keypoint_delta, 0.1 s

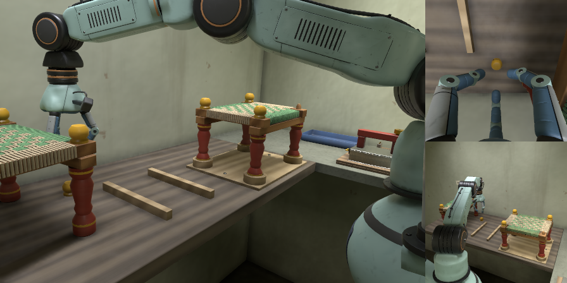R -315 216 690, 0 100 0, -93 0 -36, 46, tips 0 -31 147, 27 15 146, -27 15 146. Base. Camera 322, 1 25 97, 100 -5 0

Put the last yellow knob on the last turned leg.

R499500500496499498505499501t500500499i500500500m500500500
